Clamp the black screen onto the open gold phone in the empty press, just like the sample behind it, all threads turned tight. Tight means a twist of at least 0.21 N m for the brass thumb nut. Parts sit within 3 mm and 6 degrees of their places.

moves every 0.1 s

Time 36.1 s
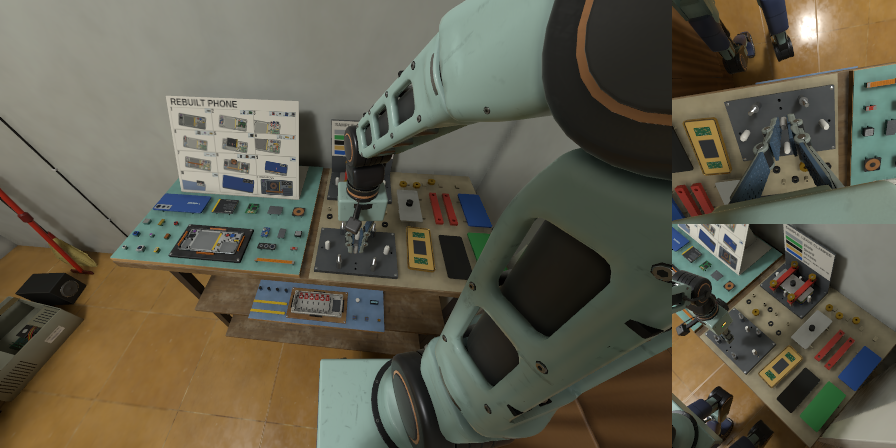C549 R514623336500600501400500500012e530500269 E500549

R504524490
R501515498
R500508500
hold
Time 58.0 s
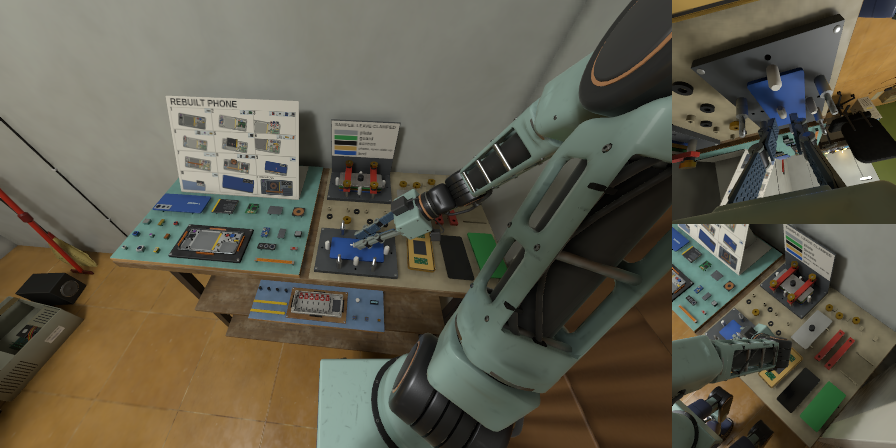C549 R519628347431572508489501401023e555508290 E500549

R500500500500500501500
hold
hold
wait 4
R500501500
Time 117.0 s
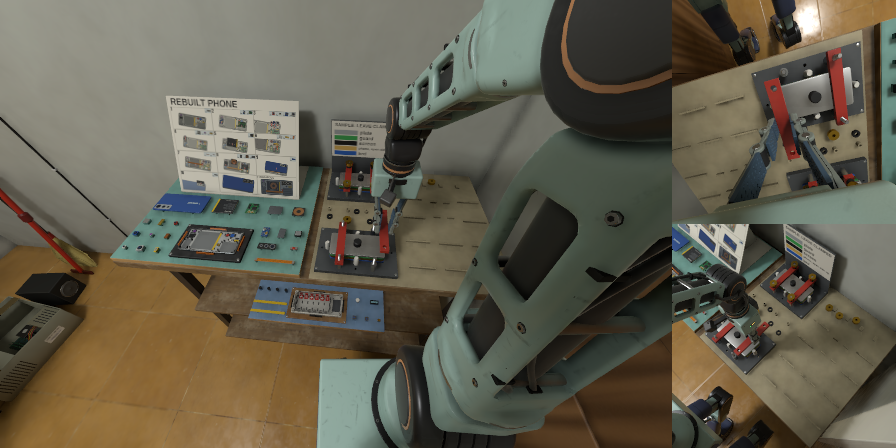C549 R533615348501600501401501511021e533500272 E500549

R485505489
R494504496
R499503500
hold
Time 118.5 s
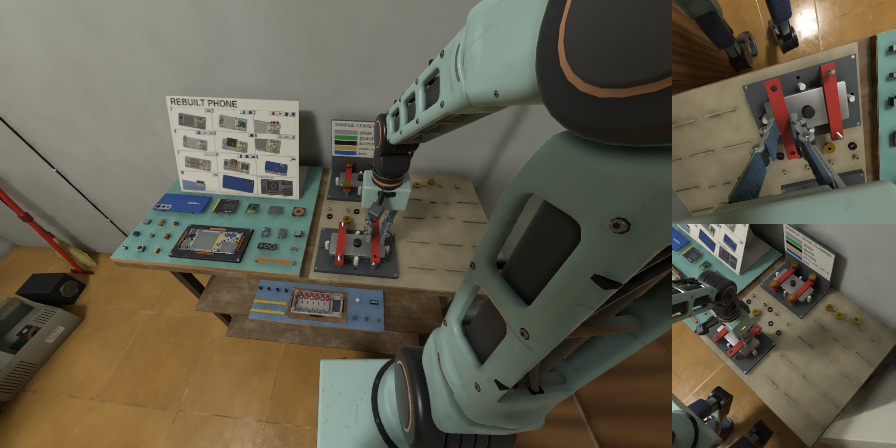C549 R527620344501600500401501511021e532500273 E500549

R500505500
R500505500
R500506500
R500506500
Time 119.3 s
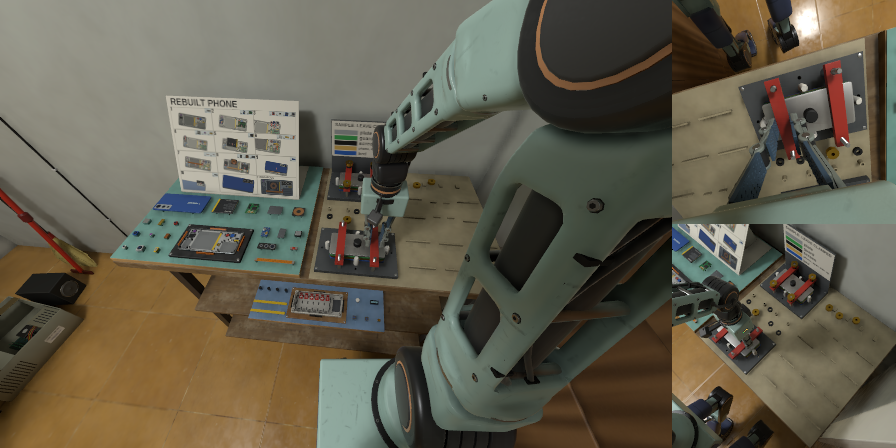C549 R527625344501600500401501511021e532501276 E500549

R500503500
hold
R500500500
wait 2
R500500500499500500510
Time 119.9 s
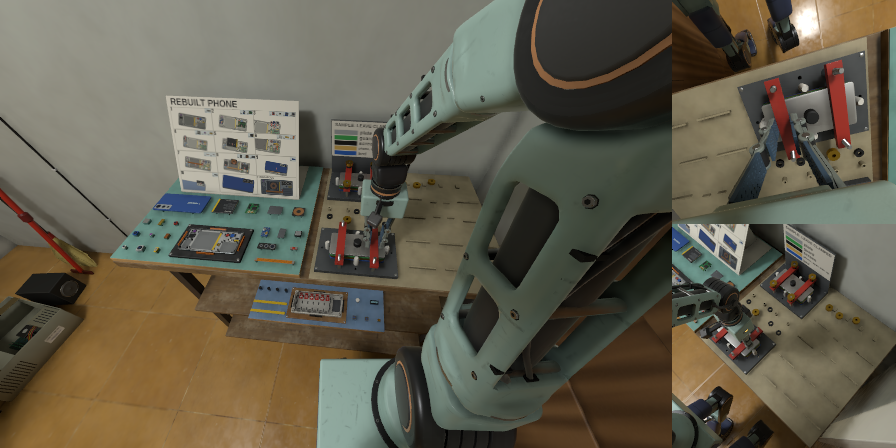C549 R527626344501600500401501511021e532501277 E500549

R500500500499500500507
R500500500500500500500
hold
hold
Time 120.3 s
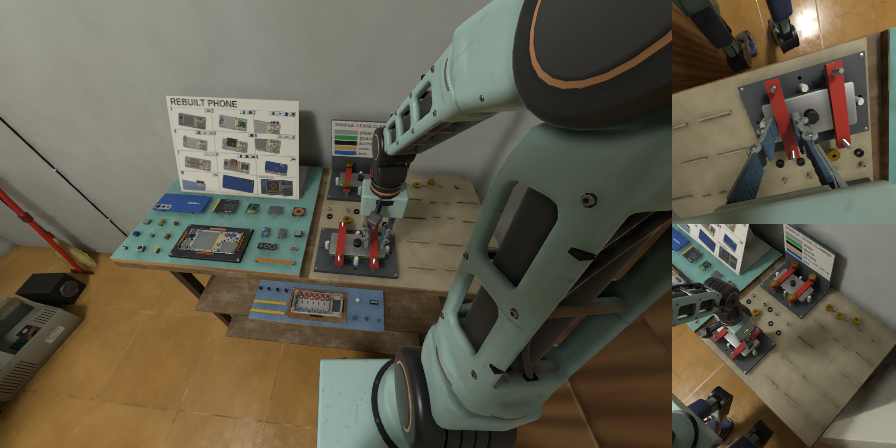C549 R527626344501600500401501511028e532501277 E500549

hold
R500495500
R500488501
R502480505
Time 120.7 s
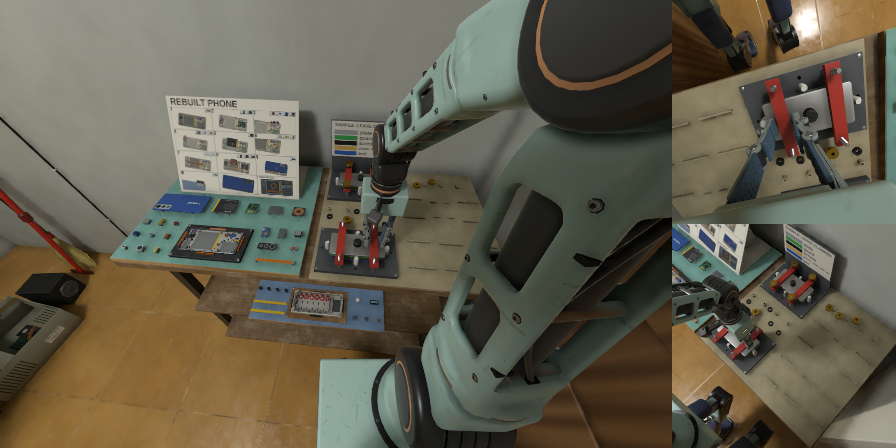C549 R527625344501600500401501511028e532501275 E500549

R506476512
R513483526
R519492540500500500503
R522500546
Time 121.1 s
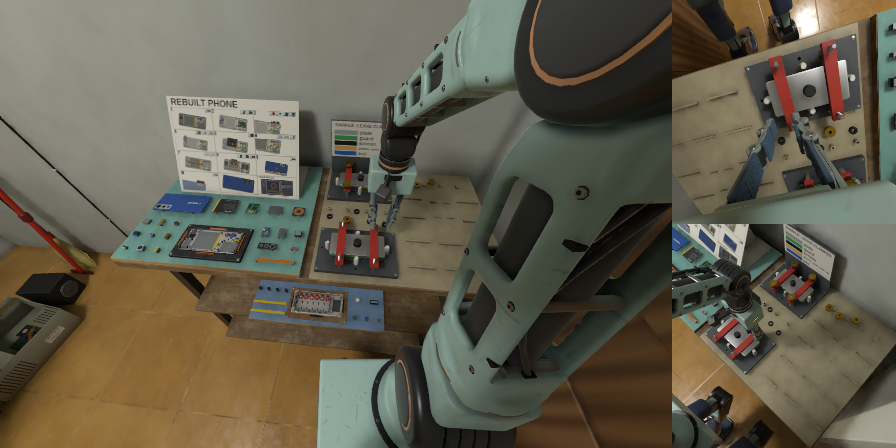C549 R532616355501600500401501511031e534502280 E500549

R521506544
R517521536
R512534525e510515534
R505535512
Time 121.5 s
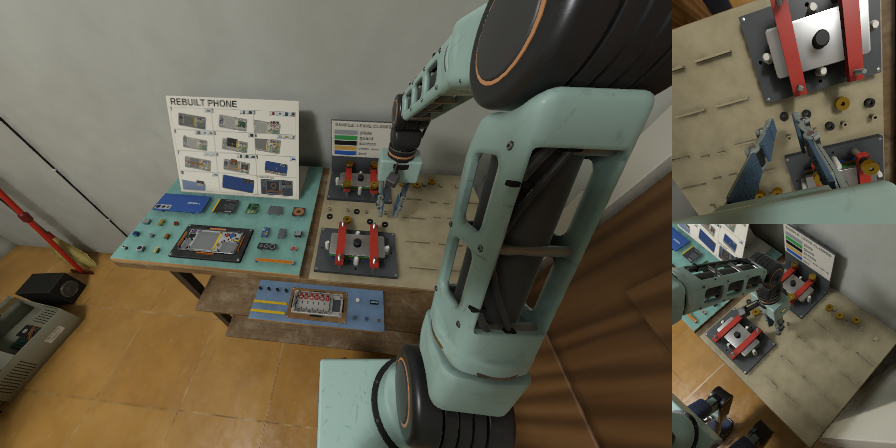C549 R540622369501600499401501511031e537508297 E500549

R501529503
R499518499
R500508499
R500502500
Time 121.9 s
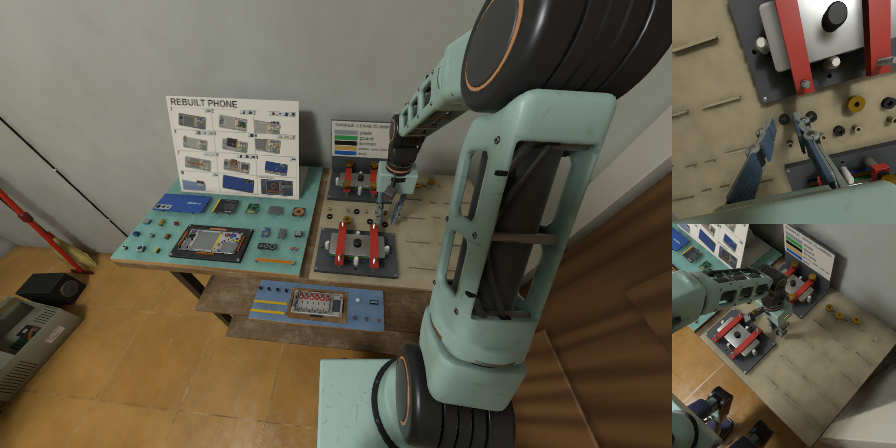C549 R540633371501600500401501511031e538511301 E500549

hold
hold
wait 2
R500503500
R500507500
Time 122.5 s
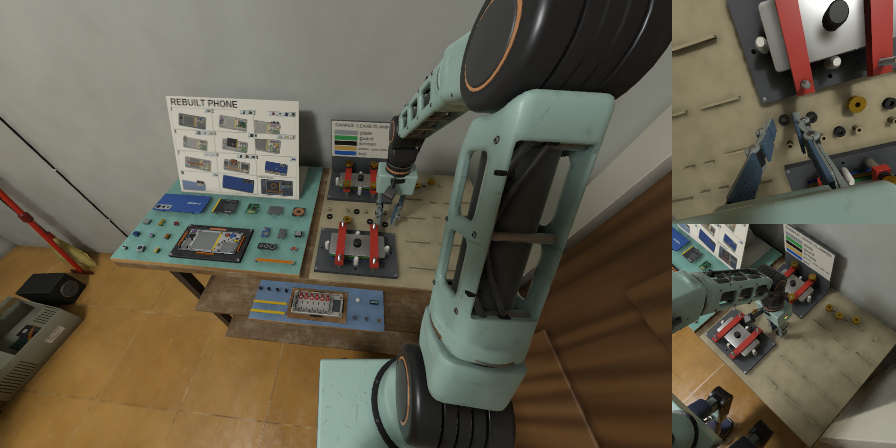C549 R540634371501600500401501511031e538511302 E500549

R500508500
R499507500
hold
R500502500
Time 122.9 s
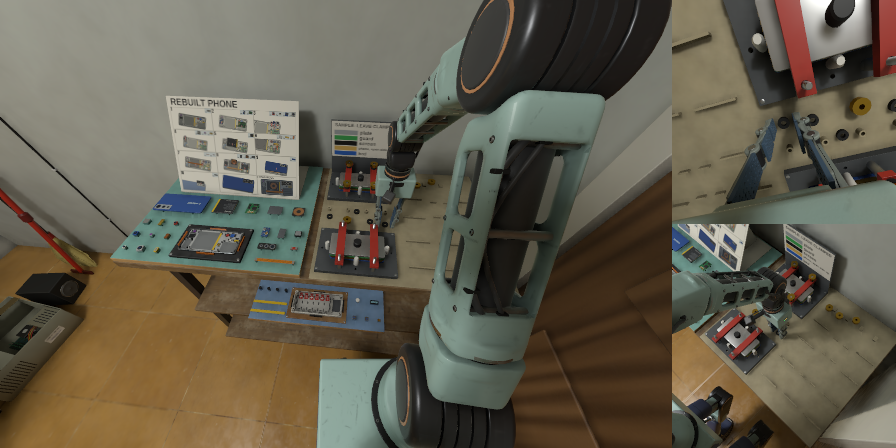C549 R540636372501600500401501511031e538512303 E500549

hold
R500500500500500500481
hold
hold
hold
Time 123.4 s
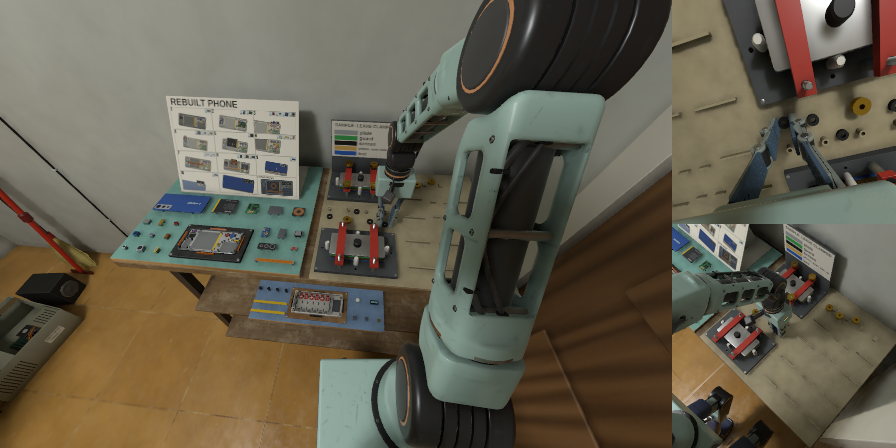C549 R540636372501600500401501511018e538512303 E500549

hold
hold
R500500500500500500492
hold
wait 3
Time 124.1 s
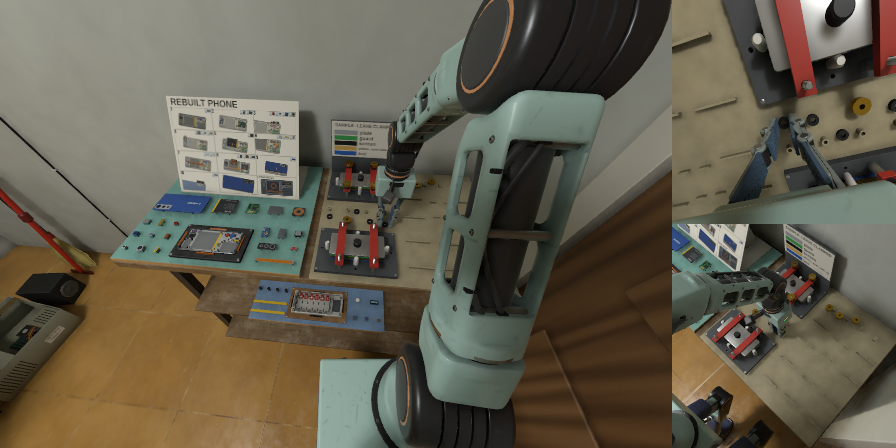C549 R540636372501600500401501511018e538512303 E500549

Re496500499
Re490500500
Re486499500
Re484500501
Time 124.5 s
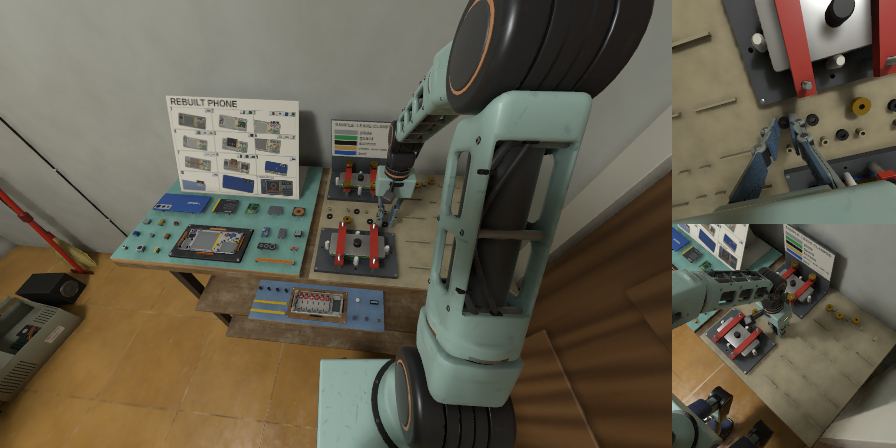C549 R540636371501600500401501511018e535512303 E500549

Re483500501
R501500500e483501501
R501497500e486500499
R500492500
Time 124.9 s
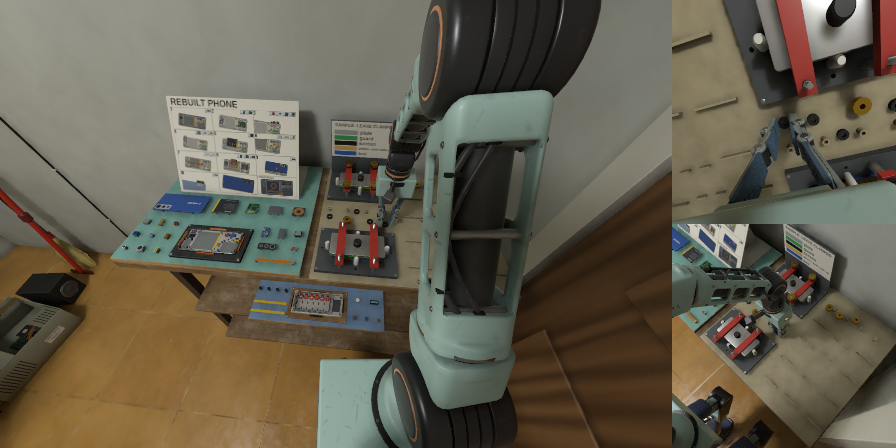C549 R540636371500600500401500511018e528512304 E500549

R500481500
R500468500
R498460494
R494460482
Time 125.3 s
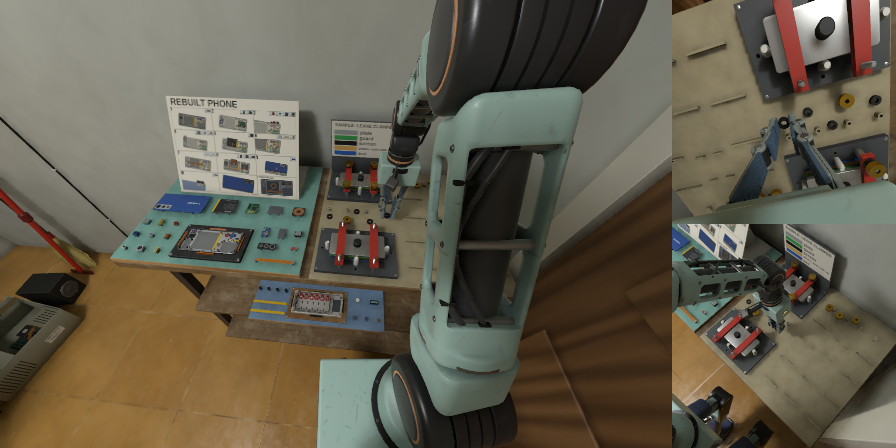C549 R540624370501600500401501511018e528508296 E500549

R490470469
R486484459
R484495453
R483499452
